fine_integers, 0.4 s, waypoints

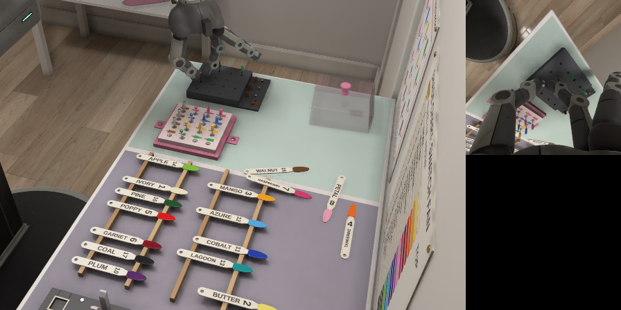R 478 226 53, 6 5 -100, 72 69 8, 4, tips 0 -15 176, 30 121 160, 0 12 179, -30 124 157. Base. Camera 799 -741 739, -18 71 -68, 96 26 3
47834,22614,5335,12194,28593,1128,362,0,-1485,17608,3034,12145,15993,0,1206,17881,-3034,12437,15732,0,0,0

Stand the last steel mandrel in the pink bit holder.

47733,22532,5454,12194,28594,1126,43,0,-1285,17508,3034,12016,16018,0,806,17681,-3034,12131,16038,2,0,-1
